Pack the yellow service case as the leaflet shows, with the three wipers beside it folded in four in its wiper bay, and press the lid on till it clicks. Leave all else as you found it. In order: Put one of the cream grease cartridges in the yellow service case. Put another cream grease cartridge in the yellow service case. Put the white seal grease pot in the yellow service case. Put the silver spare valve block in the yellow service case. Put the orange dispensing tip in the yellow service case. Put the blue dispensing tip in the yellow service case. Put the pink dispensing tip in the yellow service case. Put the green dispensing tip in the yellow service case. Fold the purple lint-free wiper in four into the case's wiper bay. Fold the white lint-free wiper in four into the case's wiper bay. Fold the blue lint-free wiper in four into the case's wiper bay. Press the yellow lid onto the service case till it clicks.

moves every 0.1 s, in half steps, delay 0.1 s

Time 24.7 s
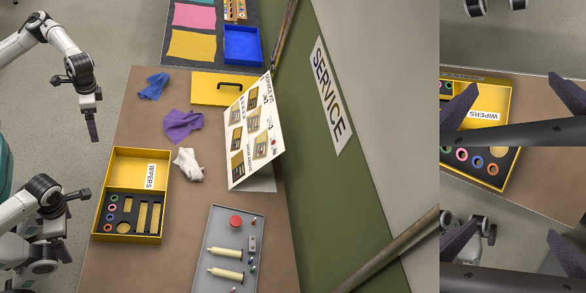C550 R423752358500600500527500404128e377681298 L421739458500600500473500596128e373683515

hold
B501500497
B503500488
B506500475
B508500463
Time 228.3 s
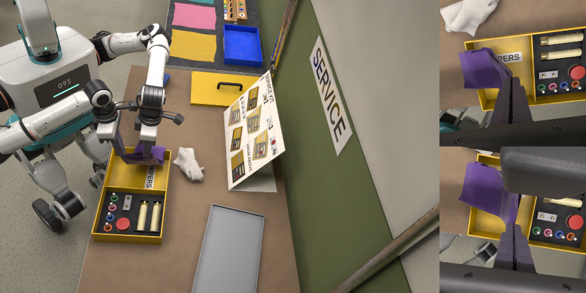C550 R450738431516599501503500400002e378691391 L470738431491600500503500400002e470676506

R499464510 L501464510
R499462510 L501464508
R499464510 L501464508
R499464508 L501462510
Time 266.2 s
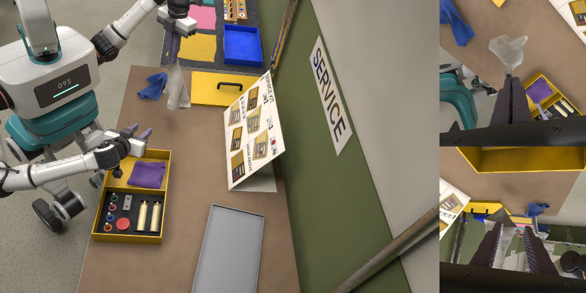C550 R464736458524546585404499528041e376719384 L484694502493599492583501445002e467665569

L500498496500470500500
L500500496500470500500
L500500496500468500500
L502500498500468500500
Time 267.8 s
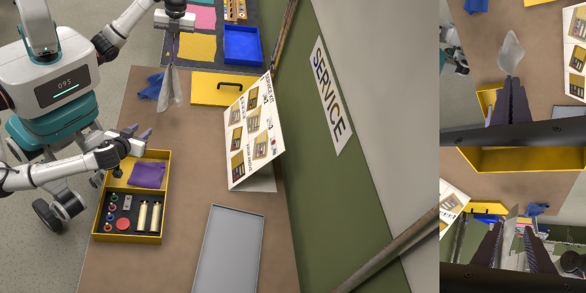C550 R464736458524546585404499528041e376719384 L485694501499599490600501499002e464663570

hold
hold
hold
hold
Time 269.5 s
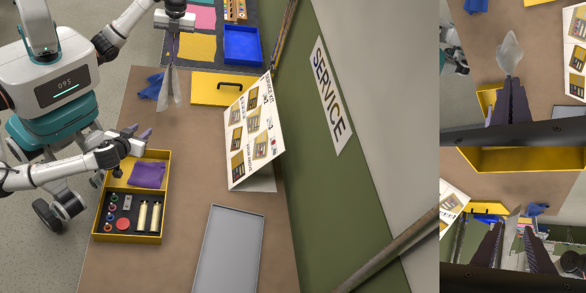C550 R464736458524546585404499528041e376719384 L485694501499599490600501499002e464663570

hold
hold
hold
hold
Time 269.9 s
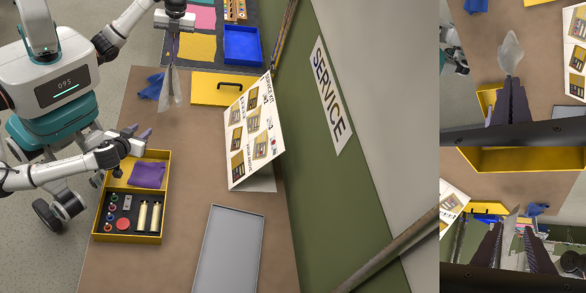C550 R464736458524546585404499528041e376719384 L485694501499599490600501499002e464663570

hold
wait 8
R505500506
R513502515504500498497
R523504530508500497500
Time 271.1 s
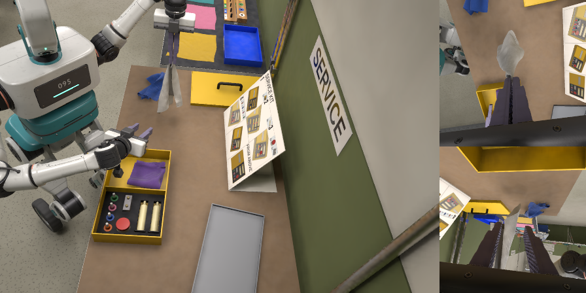C550 R466736459525545586404499528041e377720385 L485694501499599490600501499002e464663570

R533504541512500497500
R538504547514500497500
R542504550514502495500
R542506550514502495500
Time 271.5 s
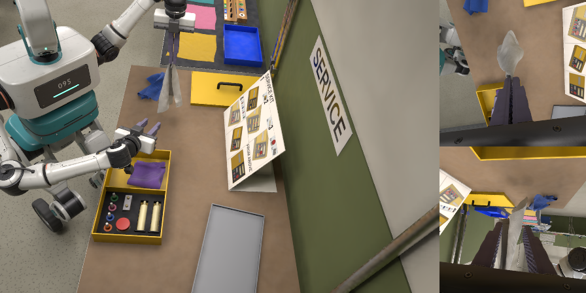C550 R474737469525536590404499528038e384725390 L485694501499599490600501499002e464663570

R540506550514500495496
R540504550514500495500
R540504550514502495500
R540504548514502495500
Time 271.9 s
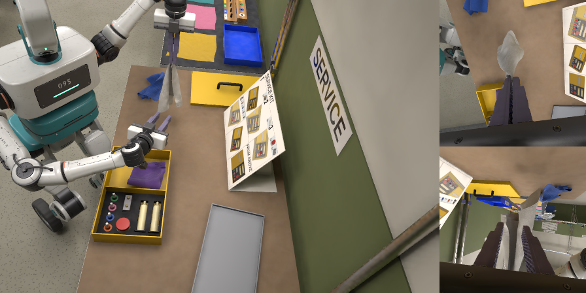C550 R482738480527525593404499528034e392731399 L485694501499599490600500499002e464663570

R536504543514500497500
R527504532510500497500
R516502519506502499500
R507500509
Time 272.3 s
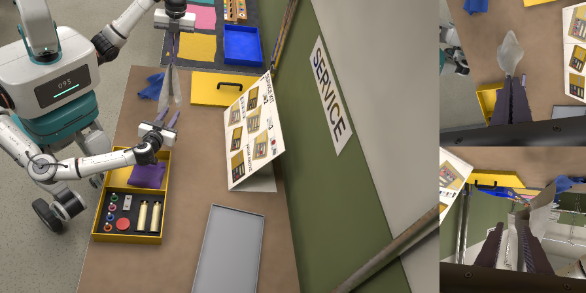C550 R488739487527518595404499527034e397735406 L485694501499599490600501499002e464663570

hold
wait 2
R502502502
R503502508
R506504519
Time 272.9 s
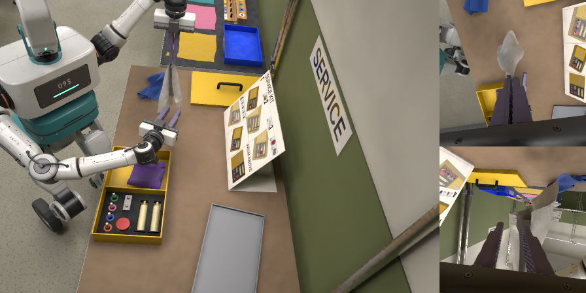C550 R489739488528517595404499528034e398735407 L485694501499599490600501499002e464663570

R508506527
R507506531
R509506531
R509506531
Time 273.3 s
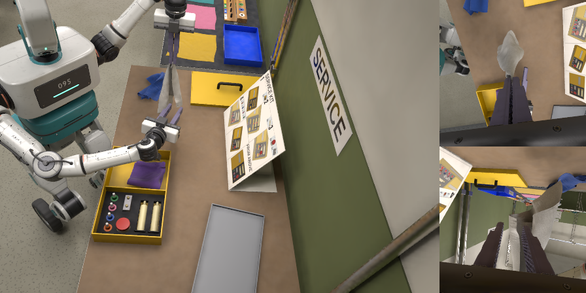C550 R491740494527517595404499528034e400736411 L485694501499599490600501499002e464663570

R509506531
R507506531
R508506527
R506504521
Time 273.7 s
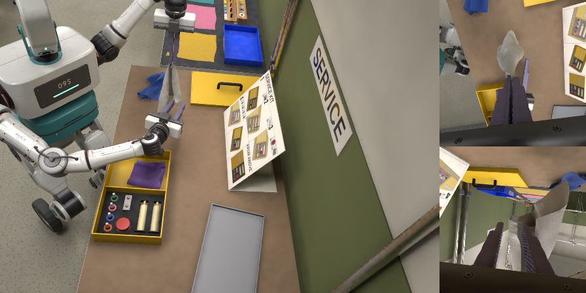C550 R493742500527517595404499528034e403736415 L485694501499599490600501499002e464663570

R505502512
R501500506
R500500502
hold
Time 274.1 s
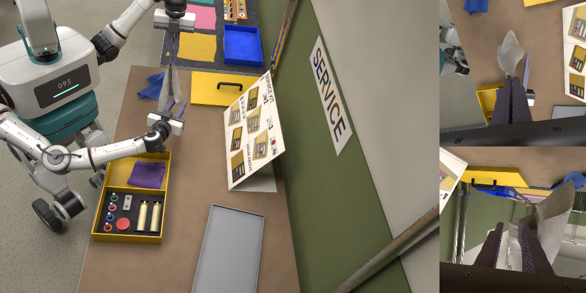C550 R493742503527517595404499528034e403736416 L485694501499599490600501499002e464663570

hold
R500500500500500498466
hold
R500500500500500500500
hold
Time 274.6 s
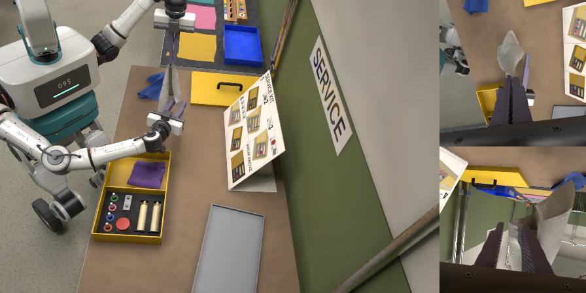C550 R493742503528517595404499528011e403737416 L485694501499599490600501499002e464663570

hold
hold
hold
hold
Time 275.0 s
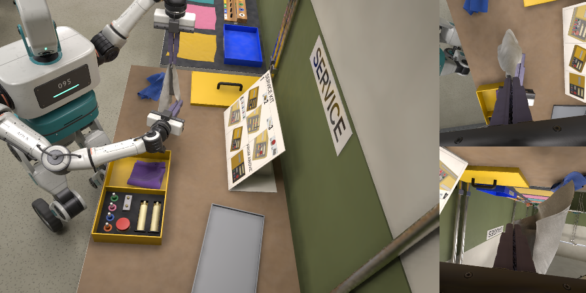C550 R493742503528517595404499528002e403736416 L485694501499599490600501499002e464663570

hold
hold
hold
hold
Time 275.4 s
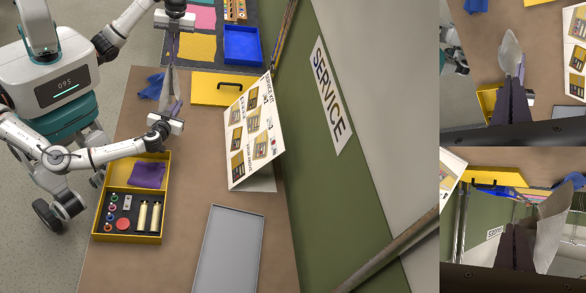C550 R493742503528517595404499528002e403736416 L485694501499599490600501499002e464663570

hold
R499498494496500502500 L498500502500504500500
R495498486490500501500e499472484 L495500506500510500500
R490494473482500502500 L495500510500518498500
R487492463476498504500 L493498513500528496500
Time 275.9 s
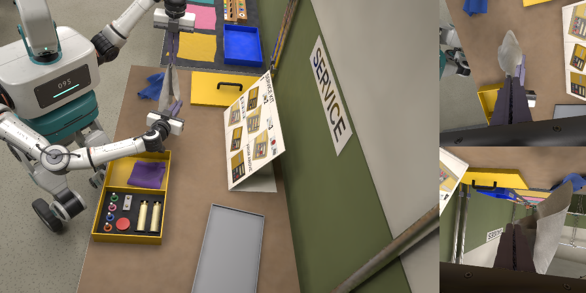C550 R493742501527522594404500528002e403731413 L484694502499599490600500494002e464664571

R486490459469498505500 L490498517500532496500
R486490457467498505500 L492500517500532498500
R486484459468498503500 L492502517498534498500
R485482461468498503500 L490502517498534498500
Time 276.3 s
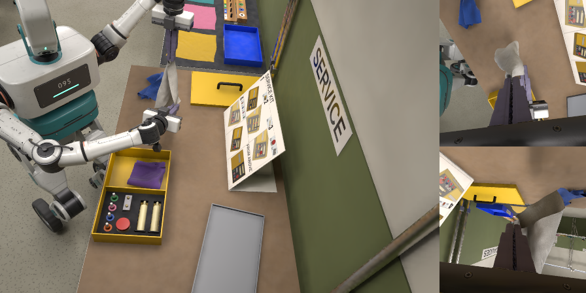C550 R490740493526540588404502527002e402721409 L483694505499599490596498474002e465666573

R485476463468498501500 L490502517498534498500
R487474465468498501500 L490502517498534498500
R487474465468498501500 L490504517498534498500e494508518
R487474467468498499500 L492506517498534496500e490504519
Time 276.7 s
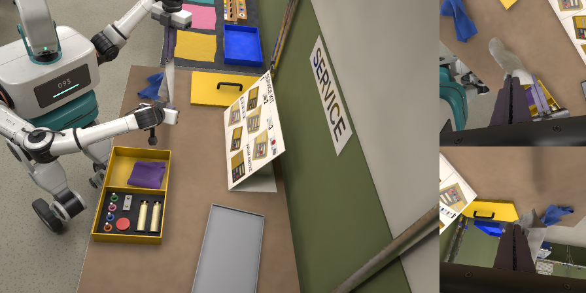C550 R486734484524563574403508524002e401703409 L481694509498599488585495447002e466670577

R486474471468498499500 L490510517498534496500e496512520
R486476475468496497500 L490516517498534498500e504522520
R488478477468496497500 L492522519498534500500e506526521
R486476479468496497500 L492524517498532498500
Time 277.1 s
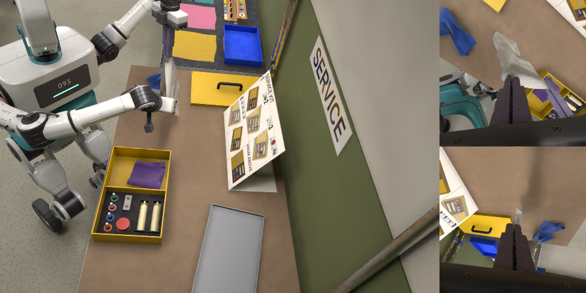C550 R483729478523579557403514520002e399691413 L479697513497599487568492427002e466674582

R485476483468496495500 L490526517498532498500
R487478487468496495500 L490530517498534498500
R487484491468494495500 L490538517496534500500
R486486497468494493500 L490544517496534500500
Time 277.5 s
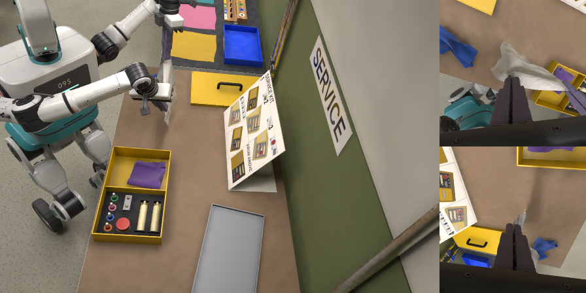C550 R480724474524589538403521513002e398681419 L477703516496599486547490412002e468681587

R486486499469494491500 L492544517496532500500
R488486499470494493500 L493540515498530500500
R492490499478496496500 L493530511498522500500
R496494500488498497500 L495520508500514500500
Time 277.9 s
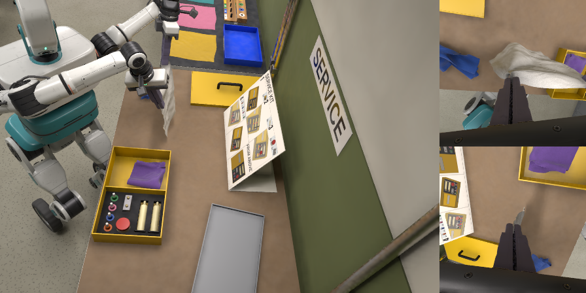C550 R478721474527594520404527504002e396675424 L475712520493599485528487405002e469689590

R496498500 L498508502500506500500
R498500500498500500500 L500502500500502500500
hold
hold
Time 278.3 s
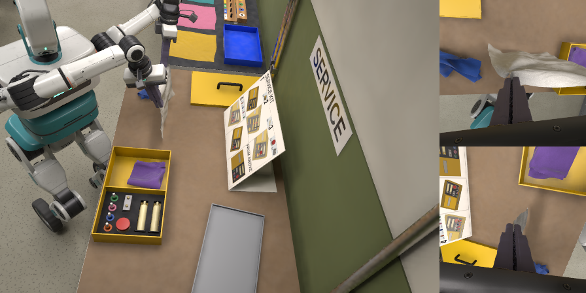C550 R477721474528595515404528502002e395673426 L475714521492599485521487403002e470691591

hold
hold
hold
hold
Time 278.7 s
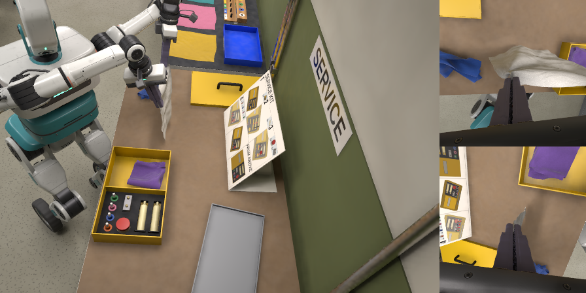C550 R477721474528595515404528502002e395673426 L475714521492599485522487403002e470691591

hold
hold
hold
hold
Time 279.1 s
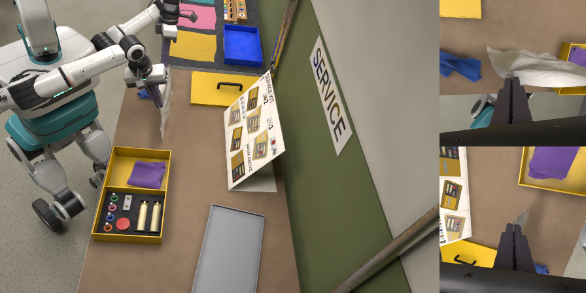C550 R477721474528595515404528502002e395673426 L475714521492599485522487403002e470691591

hold
hold
hold
hold
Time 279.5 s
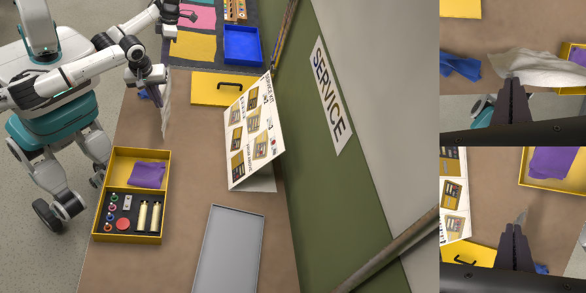C550 R477721474528595515404528502002e395673426 L475714521492599485522487403002e470691591

hold
hold
hold
hold
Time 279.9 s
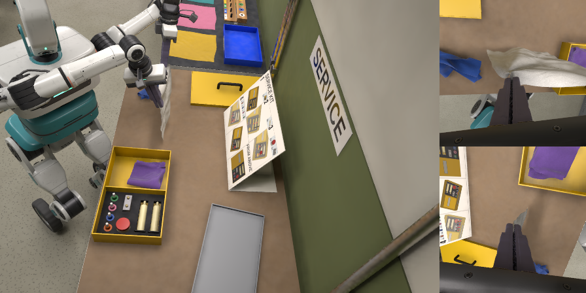C550 R477721474528595515404528502002e395673426 L475714521492599485522487403002e470691591

hold
hold
hold
hold
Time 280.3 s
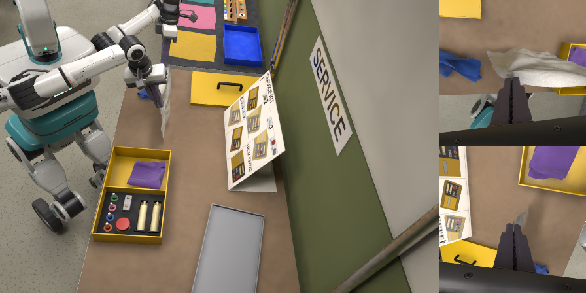C550 R477721474528595515404528502002e395673426 L475714521492599485522487403002e470691591

hold
hold
hold
R500500498 B500500501
L500500498 B500500503
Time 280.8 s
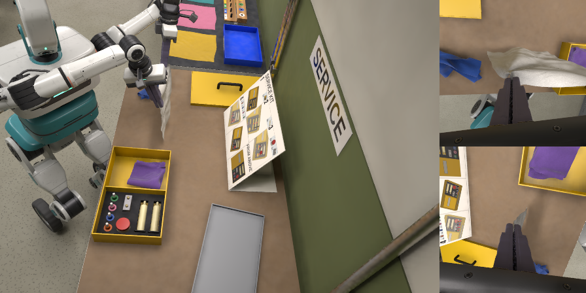C550 R477721474528595515404528502002e396673426 L475714521492599485522487403002e470691591

R498500498 L500500496500502500500 B500500504
R498500496 L502500496 B500500505
R499498494500502500500 L503500494 B500500506
R499500492 L501500492500502500500 B500500507
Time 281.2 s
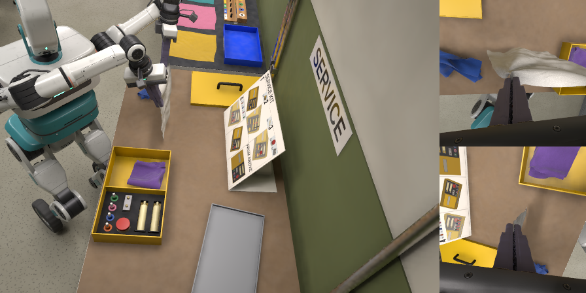C550 R477721474528595515404528500002e396673425 L475714521492599485522487403002e468691592

R497500490500502500500 L501500490 B500500509
R497500488500502500500 L501500488500504500500 B500500510
R497500488500504500500 L503500488 B500500511
R497500486500504500500 L503500486498504500500 B500500512
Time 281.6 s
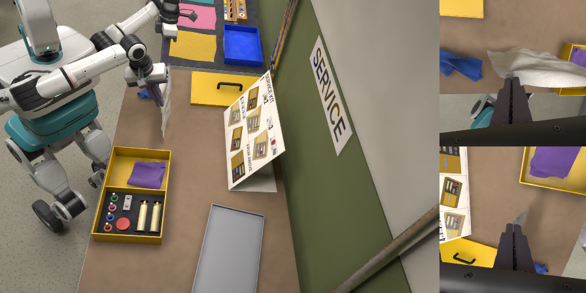C550 R477720475528595515404528500002e397673425 L475714522492599485523487403002e467689593

R495500484500504500500 L501500484498504498500 B500500513
R496500482500504500500 L502500482500506498500 B500500514
R494500479500506500500 L504500480500506500500 B500500515
R494500477500506500500 L504500478500506502500 B500500516
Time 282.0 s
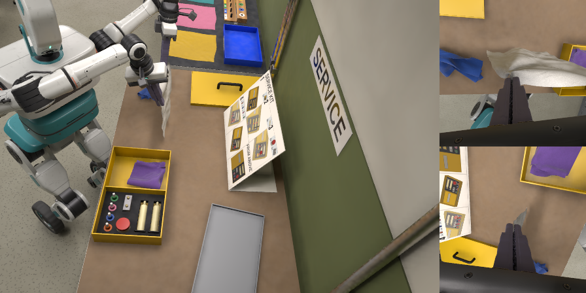C550 R478720476528595516404528499002e399672423 L475714523493599485523487404002e463687596

R494500477500506500500 L504498478500506500500 B500500517
R494500475500506500500 L504498476500506500500 B500500518
R494498473500506500500 L504500474500506500500 B500500519
R492500473500506500500e483490482 L504500472500506500500 B500500520
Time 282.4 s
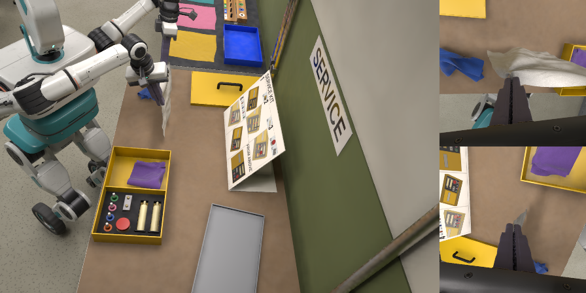C550 R478721477528595516404528499002e401672421 L475714524492599485524487404002e461684597

R492500471500508500500 L504500472498508500500 B500500520
R491500469500508500500 L504500472498508500500 B500500521
R491500469500508500500 L505500468500508500500 B500500522
R493500467500508500500 L505500468500508498500 B500500523
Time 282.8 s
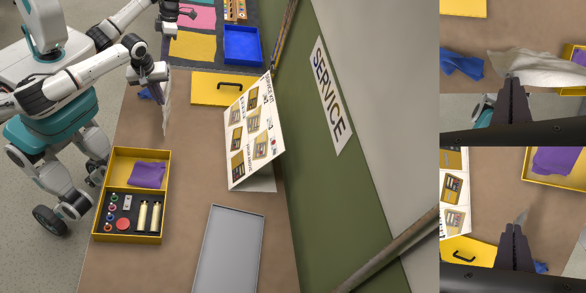C550 R478721477528595516404528498002e404670418 L474714524492598484525487404002e456680598

R493500465500508500500 L505500468500508498500 B500500523
R491500465500508500500 L507500466500508500500 B500500523
R491500465498510500500 L507500464500510500500 B500500523
R491500463498510500500 L507500464498510500500 B500500524
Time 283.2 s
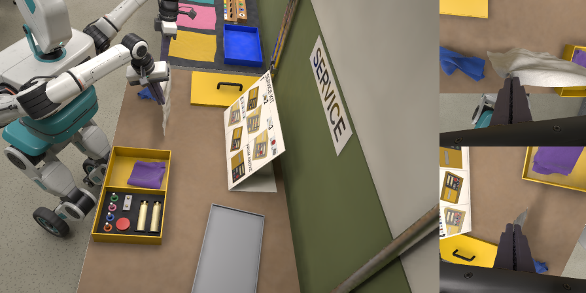C550 R478720478528595516404529498002e407670415 L474714525492599485525487404002e452676599

R489500463500508500500 L505500464498510500500 B500500525
R489500463500508502500 L505500464500510500500 B500500525
R491500463500510502500 L507500464500508500500 B500500524
R491500463500510500500 L507500462500510500500e509482469 B500500524
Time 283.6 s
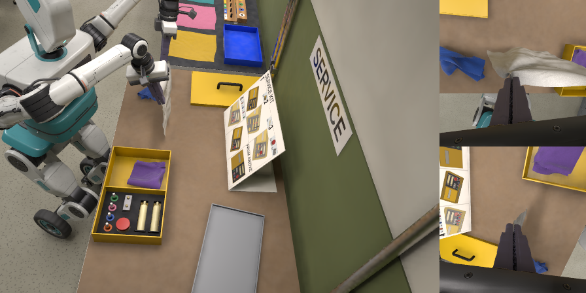C550 R478720478528595516404528497002e409670413 L474714525493599485525487404002e449674599

R489500461500510500500 L505500462500510500500 B500500525
R489500461500510500500 L505500462500510498500 B500500525
R491500463500510500500 L507500464498510500500 B500500525
R491500463500510500500 L507500464498510500500 B500500525
